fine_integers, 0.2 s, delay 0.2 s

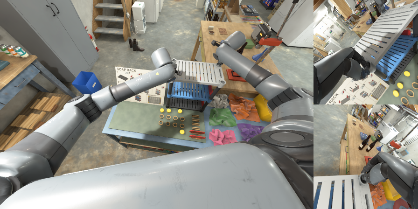R 649 -535 381, 3 1 -100, 61 -79 1, 0, tips 17 42 123, 24 54 125, 6 54 124, -14 43 57. L 576 -173 379, 2 0 -100, -80 60 -1, 0, tips 16 -42 123, 24 -53 124, 6 -45 63, -13 -42 57. Base. Head -10 59. Camera 118 -13 857, 51 -9 -86, -17 -99 0
64928,-53471,38115,29701,10142,416,0,1657,4163,12296,2412,5421,12467,560,5417,12373,-1355,4278,5676,57634,-17348,37914,-13953,27971,-62,0,1605,-4151,12257,2403,-5296,12383,560,-4507,6317,-1350,-4226,5681,0,0,0,-1688,10277

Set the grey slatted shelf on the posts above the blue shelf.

64863,-53333,37134,29714,10131,432,0,2302,7356,10594,2214,3535,11570,560,3954,11565,-1346,4287,5678,57581,-17314,37000,-13916,27994,-82,0,2579,-7265,10553,2209,-2168,10404,560,-4509,6309,-1326,-4146,5726,-1,0,-4,-1660,10262
